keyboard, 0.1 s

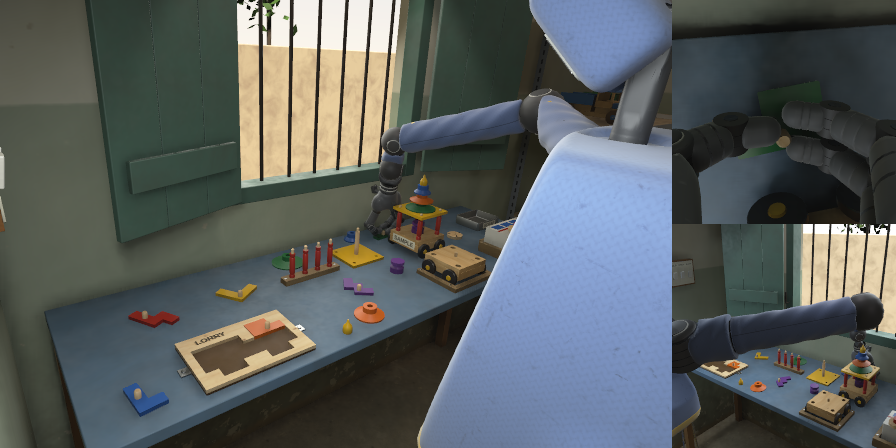R 200 603 1504, 0 97 26, 87 -12 47, 2, tips 0 -14 159, 15 8 159, -15 13 160. Camera 619, 2 36 93, 100 -5 0

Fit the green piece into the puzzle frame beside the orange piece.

> a2 r5 s2 x2
